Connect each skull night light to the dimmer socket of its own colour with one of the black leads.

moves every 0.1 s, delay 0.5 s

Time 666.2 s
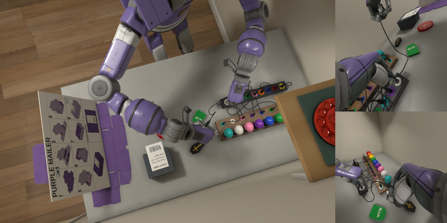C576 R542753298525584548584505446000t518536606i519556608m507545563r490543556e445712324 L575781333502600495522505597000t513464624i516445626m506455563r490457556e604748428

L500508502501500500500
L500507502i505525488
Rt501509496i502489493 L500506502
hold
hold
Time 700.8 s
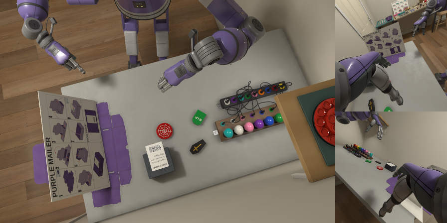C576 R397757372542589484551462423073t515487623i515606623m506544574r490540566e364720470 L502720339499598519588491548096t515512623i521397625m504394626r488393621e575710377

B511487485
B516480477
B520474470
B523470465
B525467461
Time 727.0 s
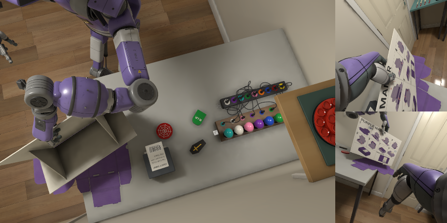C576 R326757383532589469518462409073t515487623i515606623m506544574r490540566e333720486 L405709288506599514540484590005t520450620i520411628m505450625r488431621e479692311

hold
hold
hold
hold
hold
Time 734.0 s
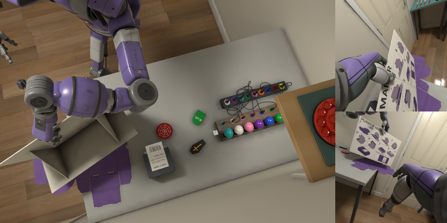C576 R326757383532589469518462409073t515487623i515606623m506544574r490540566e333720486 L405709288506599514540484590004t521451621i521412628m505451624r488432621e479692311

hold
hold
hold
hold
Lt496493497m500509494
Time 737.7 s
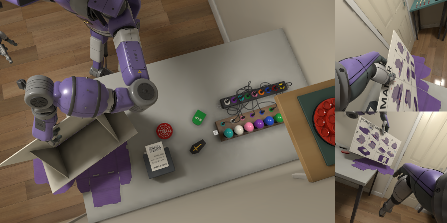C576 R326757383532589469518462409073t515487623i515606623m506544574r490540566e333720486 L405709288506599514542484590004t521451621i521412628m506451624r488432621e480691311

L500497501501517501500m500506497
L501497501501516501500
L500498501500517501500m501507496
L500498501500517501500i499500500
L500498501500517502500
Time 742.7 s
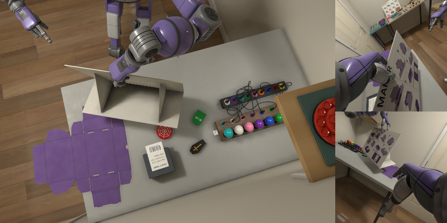C576 R366757408539590479542462418073t515487623i515606623m506544574r490540566e343720509 L469706340509599510590488542004t520449621i520411628m503451625r488432621e536692384

Lm501507496 B494516515
B491521520
Lt497495498 B489525524
B488528527
Li500501500 B487531530
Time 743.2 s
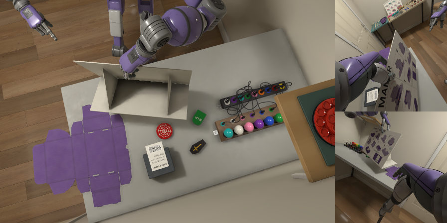C576 R370758408540589481545462419073t515487623i515606623m506544574r490540566e345720509 L475707343509599511588487545002t520448620i520411628m503450626r488432621e541692390

Lt497494497 B486534532
Lr500501500 B485536535
B485537536
Lm502507496 B485537536
B485536534
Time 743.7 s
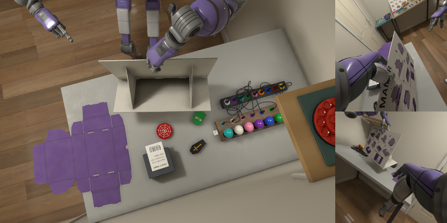C576 R390757407542589484552462423073t515487623i515606623m506544574r490540566e356720504 L501706351508599511584488553002t520448620i520412628m503451625r488432621e562692403

Lt497494497i501501500m501505497r500499500 B485535533
B486533532
B487531530
Lr500501500 B489527527
Lm501506497 B491523522
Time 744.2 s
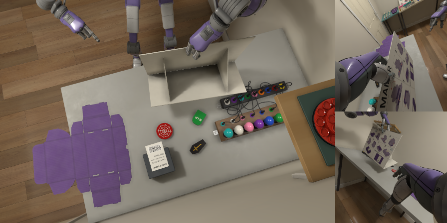C576 R419757406543590490562462431073t515487623i515606623m506544574r490540566e372720499 L536706366506599512576488563002t521448620i520412628m504451625r488433621e590692425

B493518517
Lr500499500 B495514513
B497508509
hold
hold
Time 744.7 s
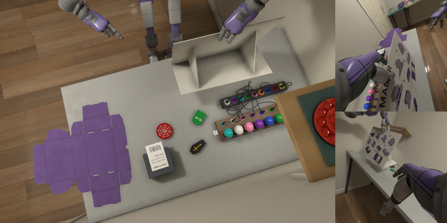C576 R442757409544590494569462438073t515487623i515606623m506544574r490540566e386720496 L563706381505599513569488571001t521448620i520412628m504450625r488433621e610692446

Lr500501500
hold
Lm500507496
hold
Lr500499500
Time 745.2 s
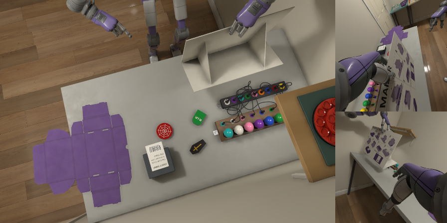C576 R448757410544590496570462440073t515487623i515606623m506544574r490540566e389720495 L569706385504599513567488573002t521448620i520412628m504450626r488432621e615692451

hold
hold
Lr500501500
hold
hold
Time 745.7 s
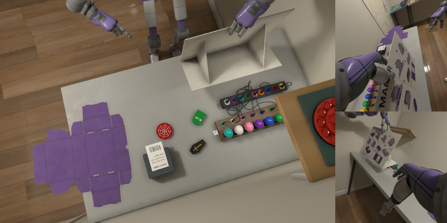C576 R448757410544589496570462439073t515487623i515606623m506544574r490540566e389720495 L569706385504599513567488573001t521448620i520412628m503451625r488433621e615692451

hold
Lr500499500
hold
hold
hold
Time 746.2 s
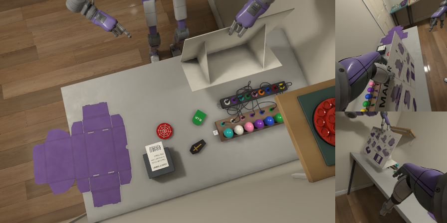C576 R448757410544589496570462439073t515487623i515606623m506544574r490540566e389720495 L569706385504599513567488573001t521448620i520412628m503451625r488433621e615692451

Lr500501500
hold
hold
hold
Lr500499500
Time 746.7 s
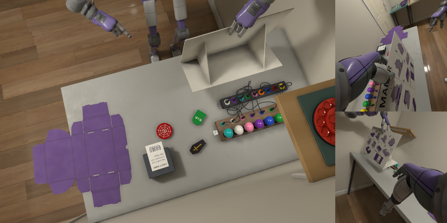C576 R448757410544589496570462439073t515487623i515606623m506544574r490540566e389720495 L569706385504599513567488573001t521448620i520412628m503451625r488432621e615692451

hold
hold
Li500501500
Lr500501500
hold
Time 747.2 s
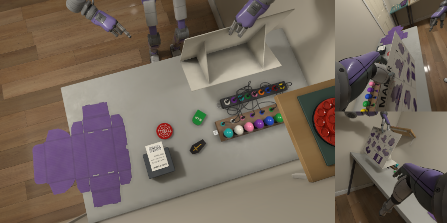C576 R448757410544589496570462439073t515487623i515606623m506544574r490540566e389720495 L569706385504599513567488573001t521448620i520412628m503451625r488433621e615692451

Lt497494497
hold
Lr500499500
hold
hold
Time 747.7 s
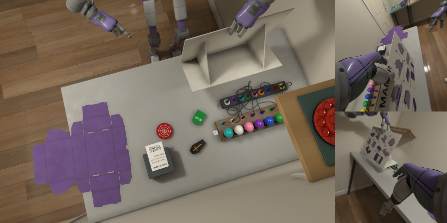C576 R448757410544589496570462439073t515487623i515606623m506544574r490540566e389720495 L569706385504599513567488573001t521448620i520413628m503451625r488433621e615692451

Lr500501500
hold
hold
Lr500499500
hold
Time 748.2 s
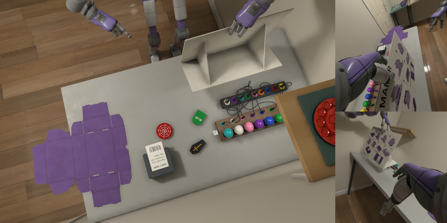C576 R448757410544589496570462439073t515487623i515606623m506544574r490540566e389720495 L569706385504599513567488573001t521448620i520413628m503451625r488432621e615692451

hold
Lr500501500
hold
hold
L500502501r500499500
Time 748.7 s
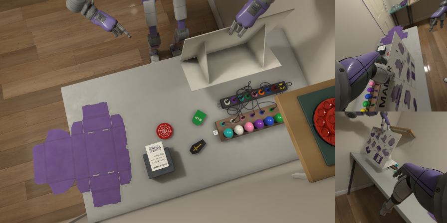C576 R448757410544589496570462439073t515487623i515606623m506544574r490540566e389720495 L569706385504599513567488573001t521448620i520413628m503451625r488432621e615692451

L500505501
L501511502500500501500
L502516503500501502500r500501500
L502520505
L502522505500501502500
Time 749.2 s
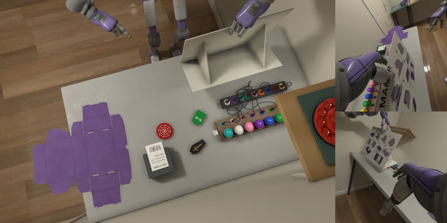C576 R448757410544589496570462439073t515487623i515606623m506544574r490540566e389720495 L569707385504599513567488573001t521448620i520413628m503451625r488433621e615693451

L502524505501501502500i499500500r500499500
L502524505
L501521505500501501500i501500500m502505497
L501518504500500502500r500501500
L501511503
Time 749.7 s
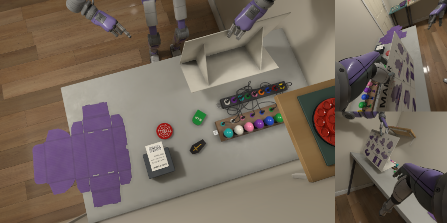C576 R448757410544589496570462439073t515487623i515606623m506544574r490540566e389720495 L570716387502599513568489572001t520448620i520413628m503451625r488433621e617698456

L501507502
L501503499501501500500r500499500
L501501496502501501500
L501500492503500501500
L502501489504500501500
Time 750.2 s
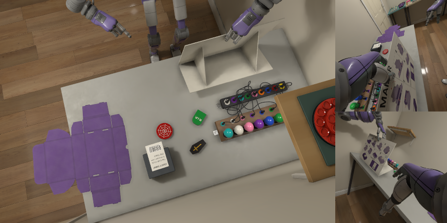C576 R448757410544589496570462439073t515487623i515606623m506544574r490540566e389720495 L570727389499599514569490571001t521448620i520412627m504450625r488433621e618703461

L503502486505500501500r500501500
L504502484506500501500
L504503484507500501500
L504504484506500501500
L504504484506500501500
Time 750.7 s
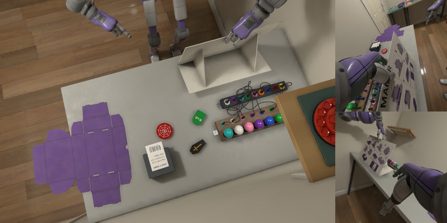C576 R448757410544589496570462439073t515487623i515606623m506544574r490540566e389720495 L571728387498598518570488570001t521447620i520412627m505450625r488432621e617703457

L504504484506500501500
L504505484506500501500
L504506484506499501500
L504506484506499501500
L503506484506500502500
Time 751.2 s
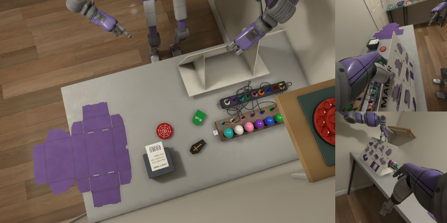C576 R448757410544590496570462439073t515487623i515606623m506544574r490540566e389720495 L573730379496595530570482569001t521447620i520412627m505450626r488433621e610702447

L503506486506500501500
L502505489505500500500
L502503493503500500500
L501502496
L501501498501500500500
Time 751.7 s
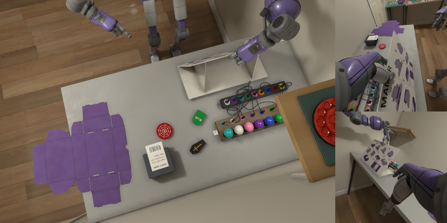C576 R448757410544590496570462439073t515487623i515606623m506544574r490540566e389720495 L575733371492591541571476566001t521447620i520412627m505450626r488433621e601700436

hold
hold
hold
hold
hold
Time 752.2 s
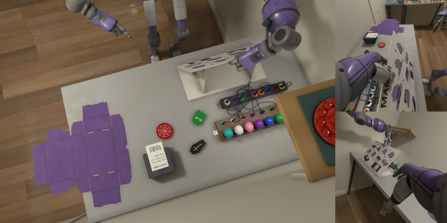C576 R448757410544590496570462439073t515487623i515606623m506544574r490540566e389720495 L576735367492588546571473565001t521447620i520412627m505450626r488433621e595697431

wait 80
Lm500505497r500499500
L500501500t495508503i500496500m499493501r500491502
L500502500t494538508i501488499m499467504r500478502
Lt494560505i501485498m499448501r500467501
Lt497556499i501486496m501457499r500471499
Li500490497m501477497r500481498
Li500496499m501490498
Lt500504499m500495498
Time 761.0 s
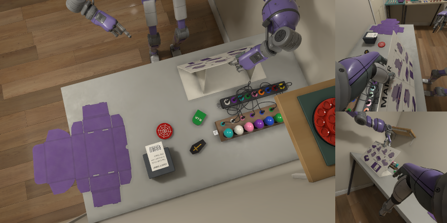C576 R448757410544589496570462439073t515487623i515606623m506544574r490540566e389720495 L576735367492588546571473565018t518457623i520407627m504440627r488424623e594697431

Li500502501
hold
hold
hold
L500499500
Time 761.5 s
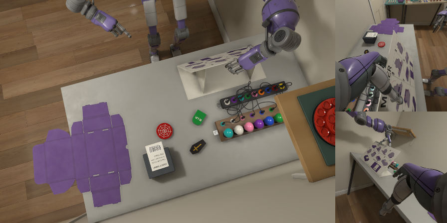C576 R448757410544589496570462439073t515487623i515606623m506544574r490540566e389720495 L576736367492588547571473565096t515512623i521393624m504395626r488393622e594698431

L500498500
L500494498
L501490495
L502483491
L504475489
L505467491498500499500
L505465495495499497500
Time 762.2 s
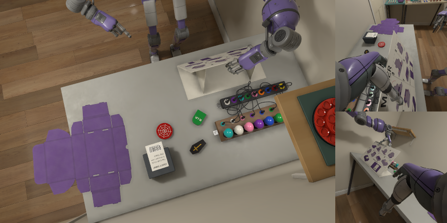C576 R448757410544589496570462439073t515487623i515606623m506544574r490540566e389720495 L576735367492588547571472565096t515512623i521394624m504394625r488393622e594697430

L504470502492498495500e522492514
L503477509490497494500
L501483517489496494500
L500484523487496493500
L500485529487496493500
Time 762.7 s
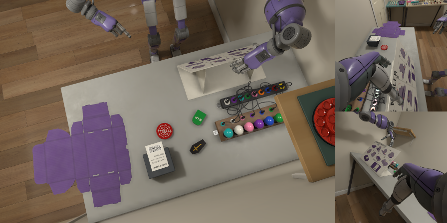C576 R448757410544589496570462439073t515487623i515606623m506544574r490540566e389720495 L578721363493590544570474566096t515512623i521394624m504394625r488393622e589686426

L499488534488497494500
L498491536490498495500
L498494534494499496500
L498496528497499498500
L499498519
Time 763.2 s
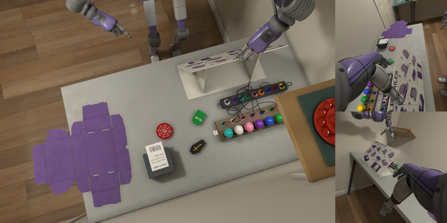C576 R448757410544589496570462440073t515487623i515606623m506544574r490540566e389720495 L579711371503597523562481576096t515512623i521394624m504394625r488393622e608690442

L500499510499500500500
L500500504
hold
hold
hold
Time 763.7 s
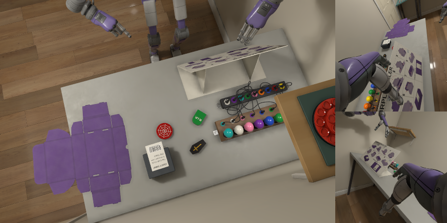C576 R448757410544589496570462440073t515487623i515606623m506544574r490540566e389720495 L579707386508599511559486580096t515512623i521394624m504394625r488393622e618692457

hold
hold
hold
hold
hold
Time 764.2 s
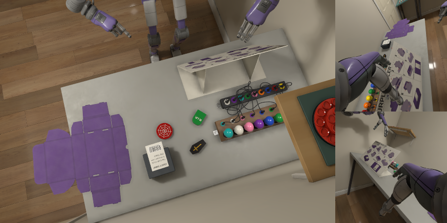C576 R448757410544589496570462439073t515487623i515606623m506544574r490540566e389720495 L579707387508599511559487580096t515512623i521394624m504394625r488393622e619692458

hold
hold
hold
hold
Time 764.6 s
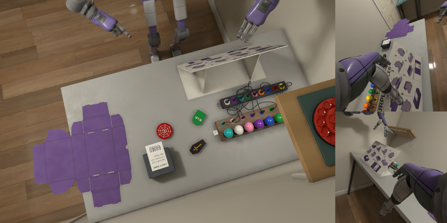C576 R448757410544589496570462439073t515487623i515606623m506544574r490540566e389720495 L579707387508599511559486580096t515512623i521394624m504394625r488393622e619692458

hold
hold
hold
hold
hold
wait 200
done
